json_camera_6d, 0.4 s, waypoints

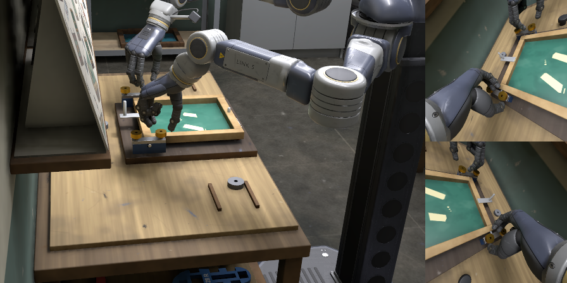R -173 -162 1666, -5 89 46, -61 34 -71, 36, tips 15 21 124, 24 72 125, 7 73 125, -10 41 66, -21 39 59. L -116 -42 1437, -5 89 45, 90 24 -37, 36, tips 15 -22 124, 24 -72 126, 7 -73 125, -10 -40 66, -22 -39 59. Base. Camera 727, 5 -89 -46
{"right": {"position": [-0.173, -0.162, 1.666], "rotation": [0.788, 0.319, -0.526, -0.613, 0.337, -0.714], "gripper": 0.036, "thumb": [0.015, 0.021, 0.124], "index": [0.024, 0.072, 0.125], "middle": [0.007, 0.073, 0.125], "ring": [-0.010, 0.041, 0.066], "little": [-0.021, 0.039, 0.059]}, "left": {"position": [-0.116, -0.042, 1.437], "rotation": [0.441, -0.384, 0.811, 0.896, 0.244, -0.372], "gripper": 0.036, "thumb": [0.015, -0.022, 0.124], "index": [0.024, -0.072, 0.126], "middle": [0.007, -0.073, 0.125], "ring": [-0.010, -0.040, 0.066], "little": [-0.022, -0.039, 0.059]}, "base": [0.000, 0.000, 0.000]}

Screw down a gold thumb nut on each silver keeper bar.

{"right": {"position": [-0.174, -0.160, 1.667], "rotation": [0.991, 0.102, -0.091, -0.127, 0.447, -0.886], "gripper": 0.036, "thumb": [0.015, 0.021, 0.124], "index": [0.024, 0.071, 0.126], "middle": [0.006, 0.072, 0.125], "ring": [-0.010, 0.041, 0.065], "little": [-0.021, 0.039, 0.059]}, "left": {"position": [-0.116, -0.042, 1.439], "rotation": [-0.119, -0.453, 0.883, 0.992, -0.011, 0.128], "gripper": 0.036, "thumb": [0.015, -0.022, 0.124], "index": [0.024, -0.072, 0.126], "middle": [0.007, -0.073, 0.125], "ring": [-0.010, -0.040, 0.065], "little": [-0.022, -0.039, 0.059]}, "base": [0.000, 0.000, 0.000]}
